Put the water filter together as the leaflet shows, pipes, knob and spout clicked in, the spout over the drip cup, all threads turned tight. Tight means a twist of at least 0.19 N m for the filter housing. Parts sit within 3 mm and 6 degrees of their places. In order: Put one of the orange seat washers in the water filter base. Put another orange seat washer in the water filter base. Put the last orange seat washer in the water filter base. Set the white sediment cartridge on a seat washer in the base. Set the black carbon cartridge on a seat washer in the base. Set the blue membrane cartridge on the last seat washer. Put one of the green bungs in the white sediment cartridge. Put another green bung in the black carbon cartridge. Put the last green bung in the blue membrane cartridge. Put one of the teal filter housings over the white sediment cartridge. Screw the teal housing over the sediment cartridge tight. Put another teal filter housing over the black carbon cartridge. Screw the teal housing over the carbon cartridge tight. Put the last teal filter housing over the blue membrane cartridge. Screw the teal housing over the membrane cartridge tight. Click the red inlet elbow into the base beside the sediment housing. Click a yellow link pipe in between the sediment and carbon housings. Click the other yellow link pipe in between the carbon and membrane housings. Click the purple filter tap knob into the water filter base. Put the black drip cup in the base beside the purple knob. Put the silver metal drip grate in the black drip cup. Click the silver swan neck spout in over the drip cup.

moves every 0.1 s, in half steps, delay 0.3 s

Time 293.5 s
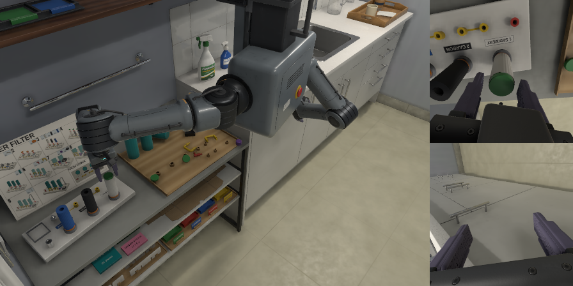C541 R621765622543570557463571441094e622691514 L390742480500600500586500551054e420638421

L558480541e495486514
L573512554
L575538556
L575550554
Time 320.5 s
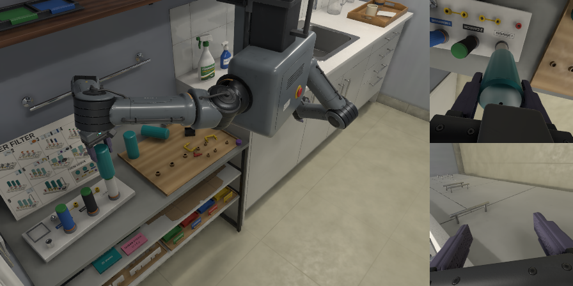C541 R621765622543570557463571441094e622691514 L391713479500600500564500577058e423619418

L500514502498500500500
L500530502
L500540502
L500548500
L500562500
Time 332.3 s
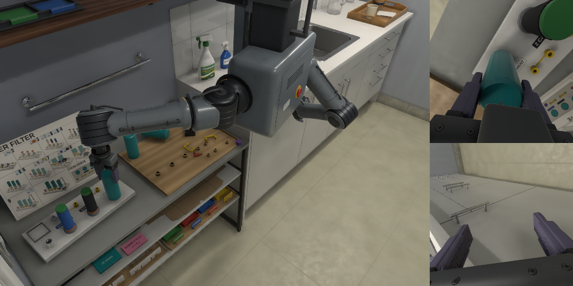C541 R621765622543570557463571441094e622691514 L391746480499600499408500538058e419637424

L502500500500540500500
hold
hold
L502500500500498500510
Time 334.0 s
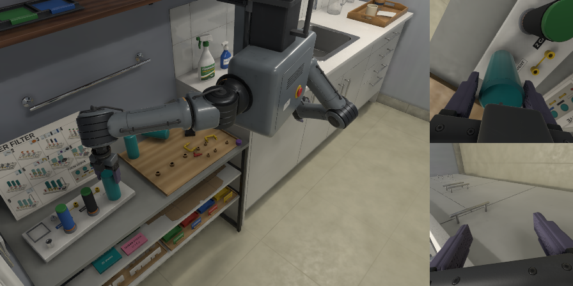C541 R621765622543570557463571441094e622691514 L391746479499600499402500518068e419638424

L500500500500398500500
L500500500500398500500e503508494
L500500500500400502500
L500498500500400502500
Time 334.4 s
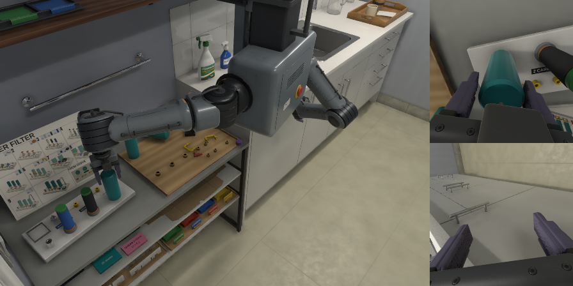C541 R621765622543570557463571441094e622691514 L391746479499600499417499444068e419641423

L500500500500398500500
L500502500500398500500
L500500502500398502500e502508498
L500500500500398502500
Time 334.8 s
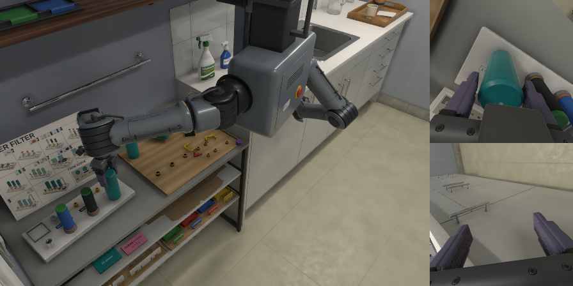C541 R621765622543570557463571441094e622691514 L391746479500600499479499402068e420643422

L500500500500400502500
L500500500500400500500
L500500500502398500500
L500500500500398502500e500506500
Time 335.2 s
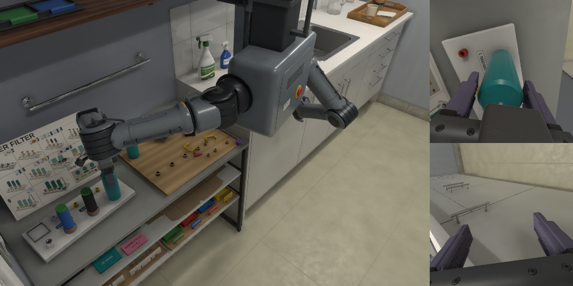C541 R621765622543570557463571441094e622691514 L391746480500600499554499416068e420646421

L500500500500400502500
L498500502500400500500
L500500498500406500500
L502500500500442500500
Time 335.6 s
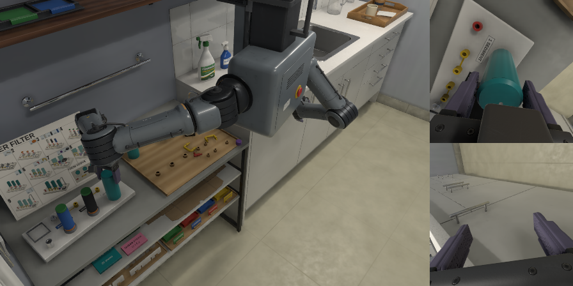C541 R621765622543570557463571441094e622691514 L391746479500600499597500477068e421648420

L500500500500478500500
hold
L500500500500500500497
hold
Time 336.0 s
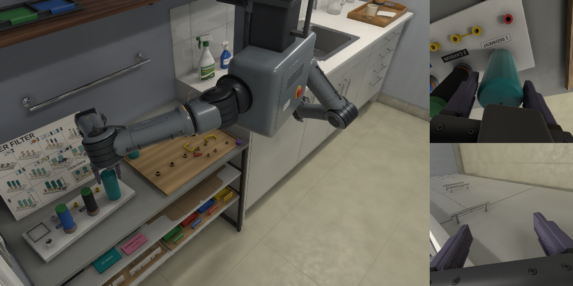C541 R621765622543570557463571441094e622691514 L391746479500600499592501538068e421651420

hold
L500500500500502500497
hold
L500500500500500500497
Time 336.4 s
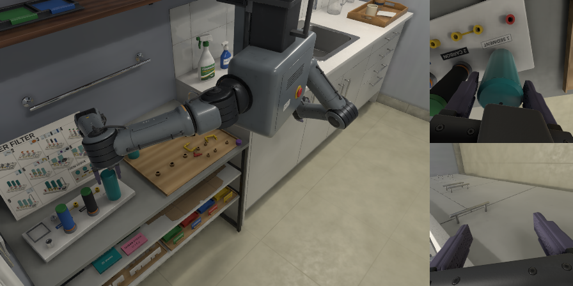C541 R621765622543570557463571441094e622691514 L391746479500600499591501540066e421651420

hold
L500500500500500500497
hold
L502500502500500500497
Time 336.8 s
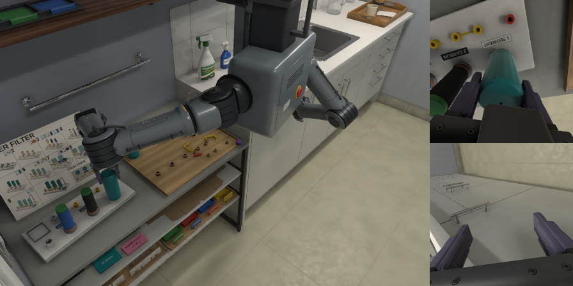C541 R621765622543570557463571441094e622691514 L391746479500600499592501540060e421651420

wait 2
L502500502500502500500
L502502500500516500500
L502504500500536500500
L502504502500566500500e498490502
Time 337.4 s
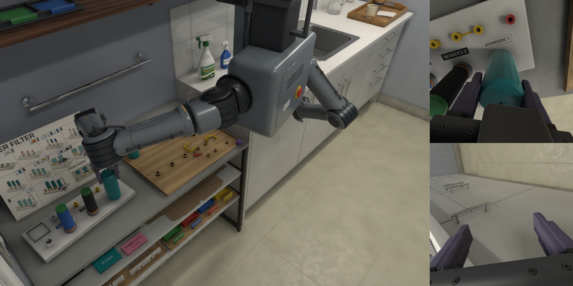C541 R621765622543570557463571441094e622691514 L391746479500600499592501540058e421651420

L502504502500592500500
L502504502500606498500
L502504500500608498500
L502504500500608500500e495484506
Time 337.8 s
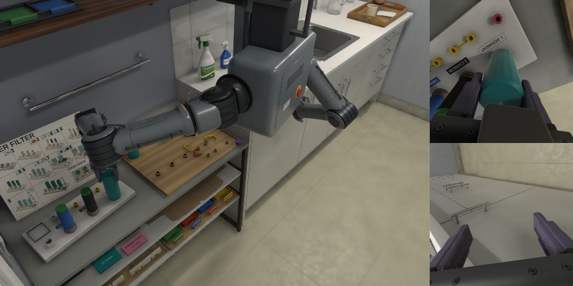C541 R621765622543570557463571440094e622691514 L391746479499600499600501504058e421650420

L502504500500610500500
L502504500500608498500
L504502500498608498500
L502502500498608500500
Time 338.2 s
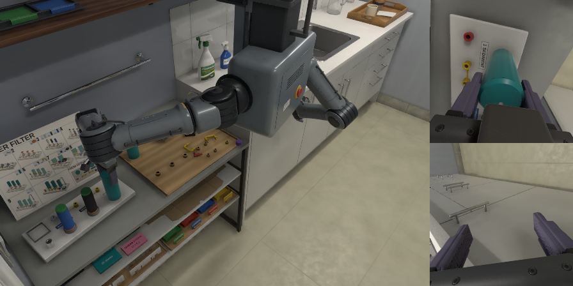C541 R621765622543570557463571441094e622691514 L390746480499600499571500430058e420647421

L502502500500608500500
L502502500500608498500e495482510
L502502500498608498500
L502502500500608500500
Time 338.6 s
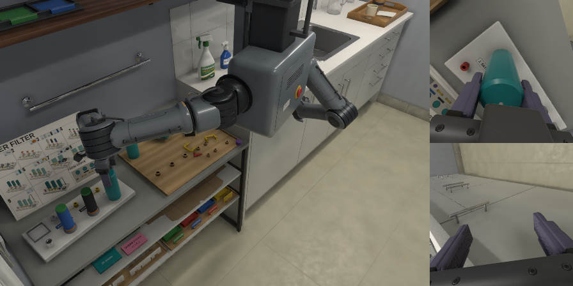C541 R621765622543570557463571441094e622691514 L391747480499600499498499400058e420645421

L502502500500608500500
L502502500500606498500
L502500500498608498500
L502500500498608500500e495480510
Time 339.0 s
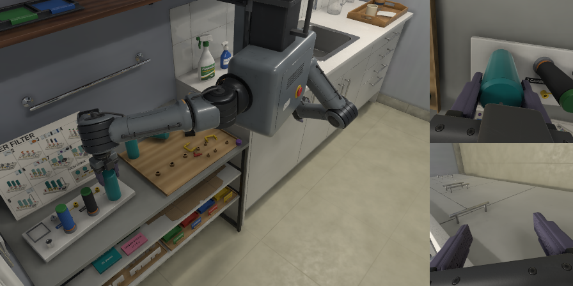C541 R621765622543570557463571441094e622691514 L391747480499600500426499433058e419641423

L502500500500608498500
L502500500500608498500
L502500500500606498500
L502500500500606498500e497478514
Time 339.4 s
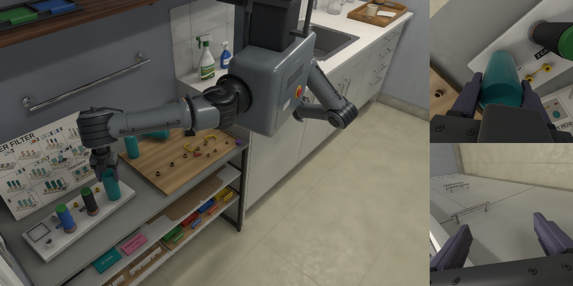C541 R621765622543570557463571441094e622691514 L391747480499600499400499508058e419638424

L502500500500600498500
L502500500498562500500
L502500500498522500500
hold
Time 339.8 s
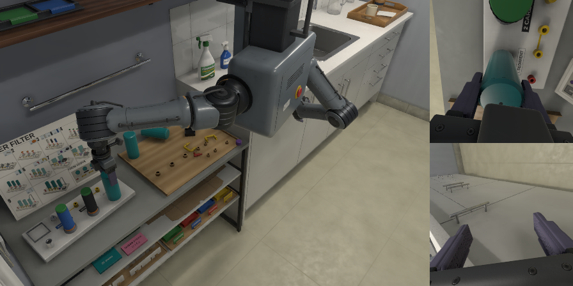C541 R621765622543570557463571441094e622691514 L391747480500600500437500578058e418634426

hold
L502500500500500498510
hold
L502500500498498500500
hold
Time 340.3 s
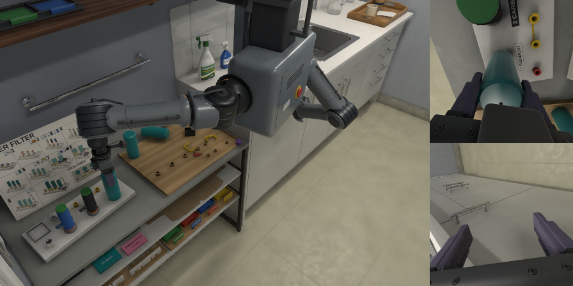C541 R621765622543570557463571441094e622691514 L391747480499600500453500588058e418633427

L500500500500492500500
L498500500500454500500
L500500498500414500500
L500500500500396502500
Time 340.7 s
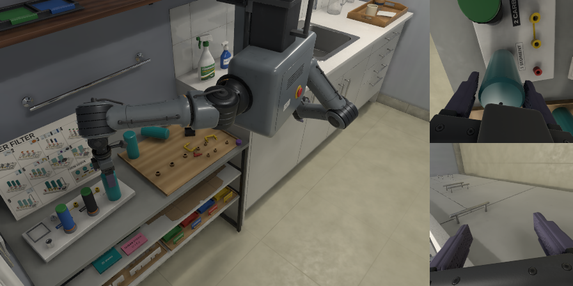C541 R621765622543570557463571441094e622691514 L391747480499600499452501588068e418633427

L500500500500392502500
L498500500502392502500
L498500498500392502500e503512492
L500500500500392500500
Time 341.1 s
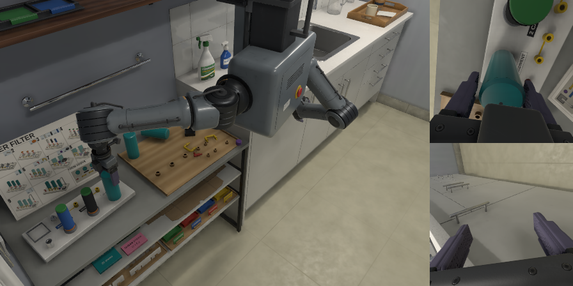C541 R621765622543570557463571441094e622691514 L391747479500600499414500551068e418636425

L500498502500392500500
L502500500500392502500
L500500500500392502500
L500500500502392502500e500510498
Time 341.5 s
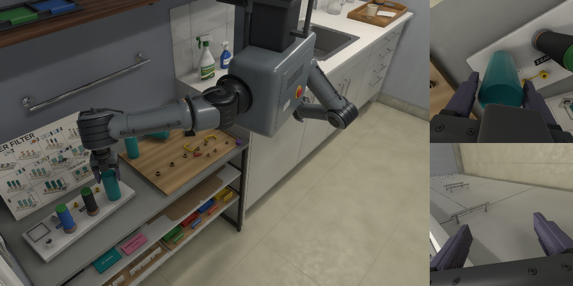C541 R621765622543570557463571441094e622691514 L391747479500600499404499472068e419639424

L500500500500392500500
L500500500500392500500
L500502500500392502500
L500500500500394502500
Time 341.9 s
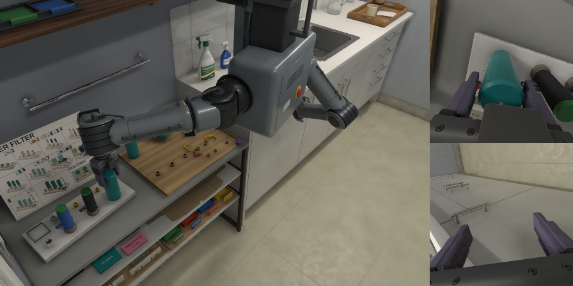C541 R621765622543570557463571441094e622691514 L391747479500600499456499410068e420643422

L500500500500394502500e503508494
L500500500500392500500
L500500500500392500500
L500500500500392502500
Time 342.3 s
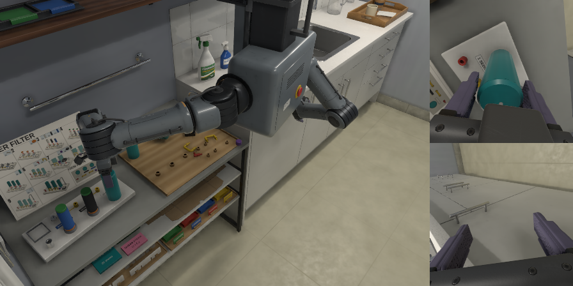C541 R621765622543570557463571441094e622691514 L391747480500600499535499406068e420646421

L500500500500392502500e502508498
L500500500502392500500
L500500502502392500500
L500500500500392500500
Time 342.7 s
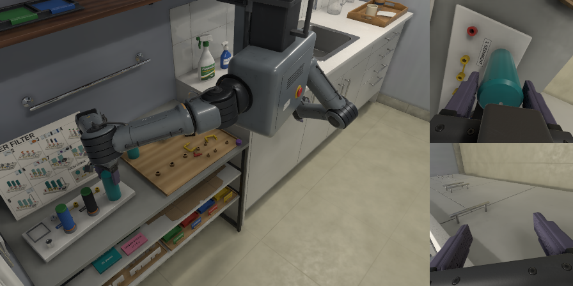C541 R621765622543570557463571441094e622691514 L391747480499600499592500462068e421649420

L500500500500400502500
L500500500500438502500e500502500
L500500500500478500500
L500500500
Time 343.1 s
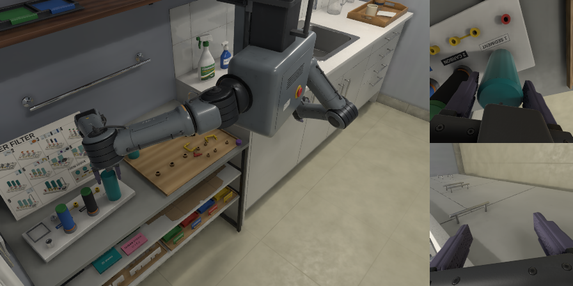C541 R621765622543570557463571441094e622691514 L391747480500600499591500542068e421651420

L500500500500500500497
hold
L500500500
hold
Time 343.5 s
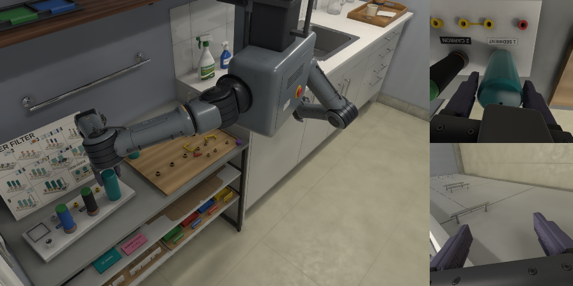C541 R621765622543570557463571441094e622691514 L391747480499600499576501566068e422651419

L500500500500500500497
hold
L500500500500500500497
hold
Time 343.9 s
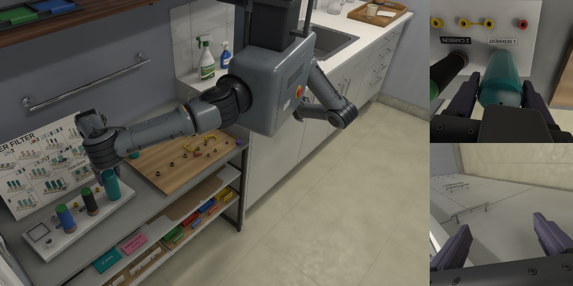C541 R621765622543570557463571441094e622691514 L391747479499600499576501565062e422651419

L500500500500502500497
hold
L502500500500502500497
L502502500500514498500
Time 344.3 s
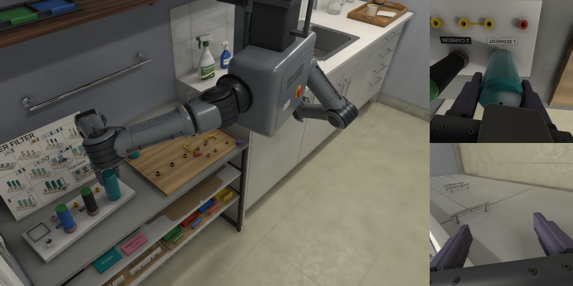C541 R621765622543570557463571441094e622691514 L391747479499600499576501565058e422651419

L502504500500534498500
L502504500500566500500
L502504500500594500500
L502504500498606500500e496486504
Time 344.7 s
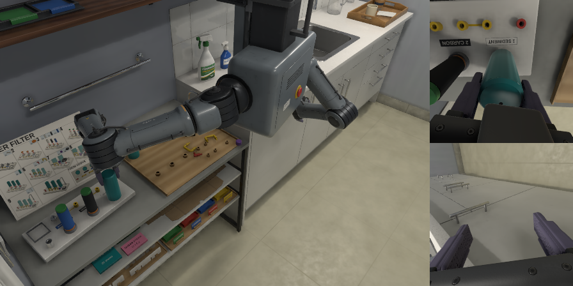C541 R621765622543570557463571441094e622691514 L391747479500600499581501559058e421651419

L502504500498608500500
L502504500498608498500
L502504500500608498500
L502504500500608498500
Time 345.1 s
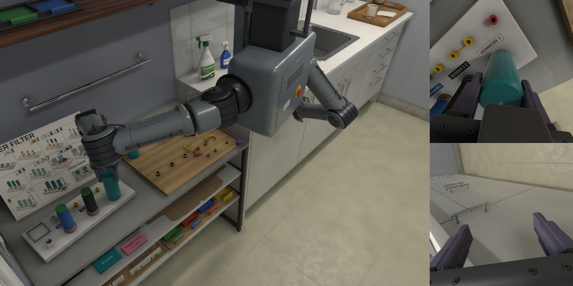C541 R621765622543570557463571441094e622691514 L391747480499600499600501494058e421649420

L502502500498608498500e497484506
L502502500498610500497
L502502500498608498500
L502502500498608498500
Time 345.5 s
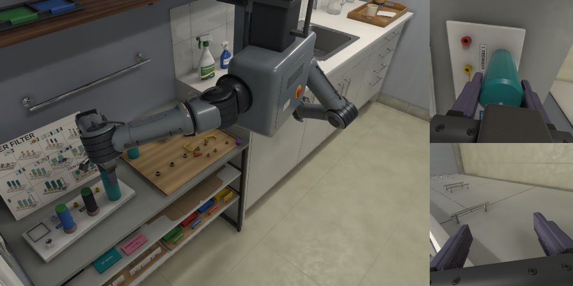C541 R621765622543570557463571441094e622691514 L391747480499600500564500423057e421648420

L502502500500608498500e497484506
L502502500498606498500
L502502500498608498500
L502502500498608500500
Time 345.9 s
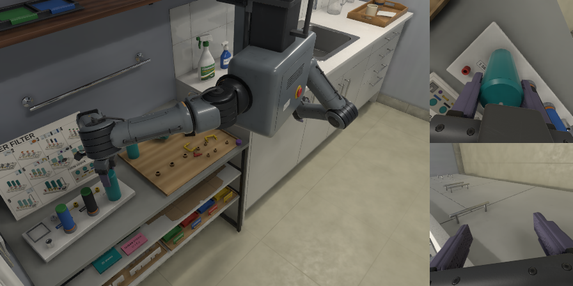C541 R621765622543570557463571441094e622691514 L391747480499600500487500401057e420645421

L502502500498606500500e497484508
L502500500498608498500
L502500500498608498500
L502500500498608500500
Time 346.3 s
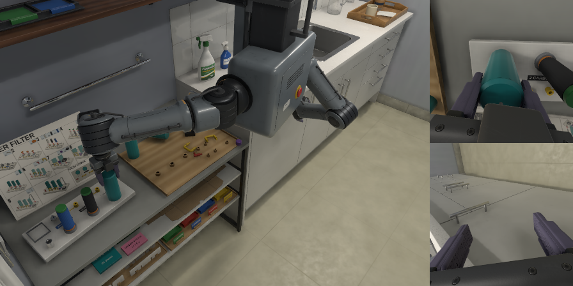C541 R621765622543570557463571441094e622691514 L391747480499600500419499441057e419642422

L502500500500606500500e499480510
L502500500500608498500
L502500500498600500500
L502500500498562500500
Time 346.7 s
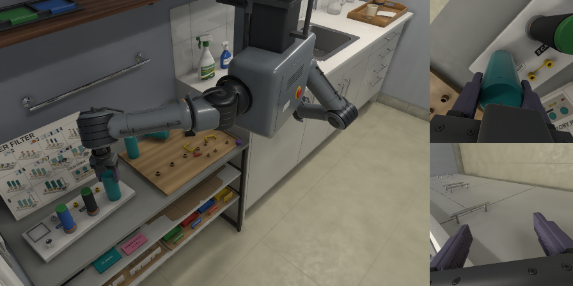C541 R621765622543570557463571441094e623692513 L391747480500600499402500519057e419639424

L502500500500524498500
L502500500500510500507
L502500500500504500500
hold
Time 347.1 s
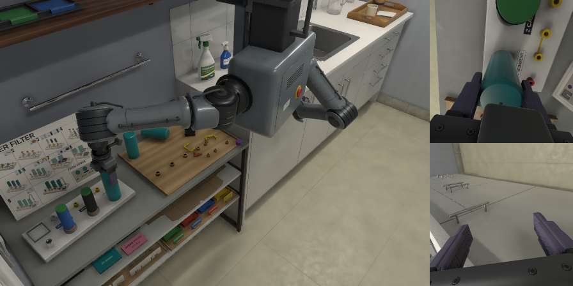C541 R621765622543570557463571441094e622691514 L391747479499600499427500568059e418635426

hold
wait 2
L502500500500502500516
hold
hold
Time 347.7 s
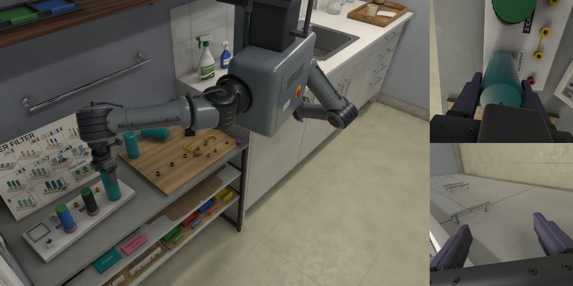C541 R621765622543570557463571441094e622691514 L391747480500600499428500569058e418635426

hold
hold
hold
L500472500500498500500
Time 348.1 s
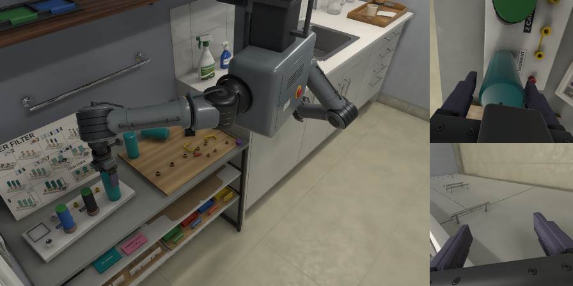C541 R621765622543570557463571441094e622691514 L391747479500600499429500570074e418635426

L500444504500494500500
L502428524500488500500
L504432550500482500500
L509458580500476500500e487482561
L510492598500472498500e483496586
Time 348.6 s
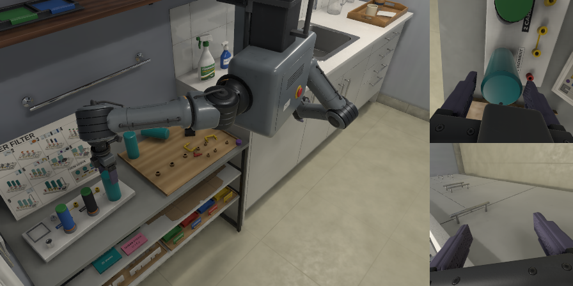C541 R621765622543570557463571441094e622691514 L391741480499600499427500569074e419632424

L511512605500472498500
L511516605500472500500
L511514605500472500500
L511516605500472500500
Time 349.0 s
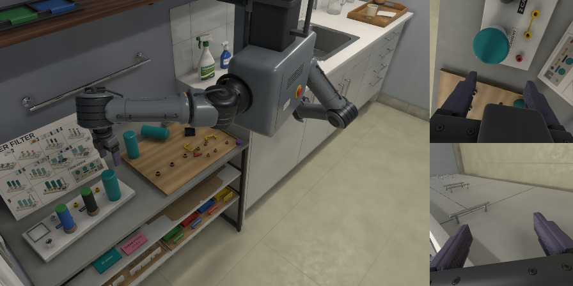C541 R621765622543570557463571441094e622691514 L392732495500600499416500555074e417629435

L509516606502472502500
L508516604502472502500
L508514604500472500500
L510514601500474500500
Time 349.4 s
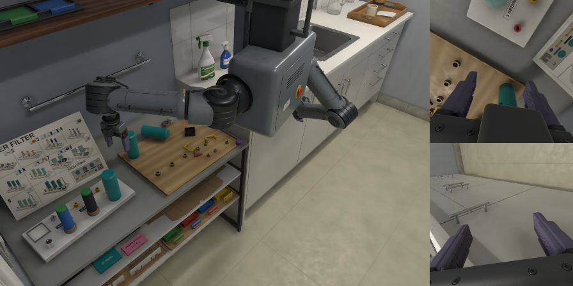C541 R621765622543570557463571441094e622691514 L395736519501600499407501536074e416633457

L509512582502478500500
L505510558502484500500
L502504530500492502500
L501500510
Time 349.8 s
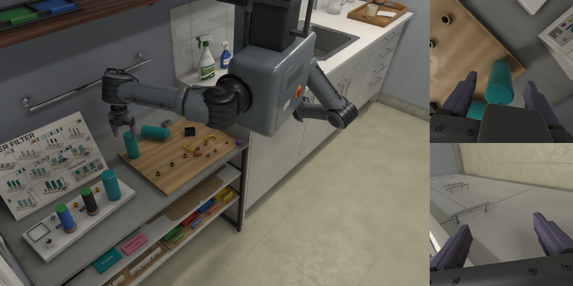C541 R621765622543570557463571441094e622691514 L397739542501600499401501515074e422640479

hold
hold
hold
hold
